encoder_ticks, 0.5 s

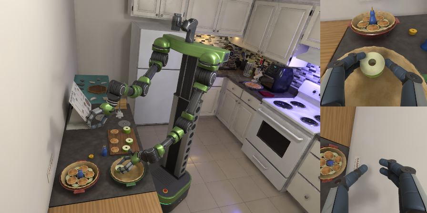R joints -23 62 55 -6 -96 23, 865 50 1281, 88 1 -48, 48 -6 87, 26, tips 0 -22 145, 12 21 147, -12 21 146. L joints 5 20 63 61 -78 15, 711 115 922, 75 -39 -54, -54 -83 -14, 46, tips 0 32 145, 12 -26 146, -12 -36 147. Torso joints 729. Camera 1327 875 1916, -68 -56 -47, -68 72 13
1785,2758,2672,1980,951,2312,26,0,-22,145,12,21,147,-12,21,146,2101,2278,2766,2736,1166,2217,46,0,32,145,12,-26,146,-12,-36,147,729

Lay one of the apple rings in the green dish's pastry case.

1785,2759,2670,1980,952,2312,27,0,-23,145,12,22,147,-12,21,146,2102,2296,2701,2745,1189,2176,31,0,25,144,12,-26,146,-12,-24,145,729
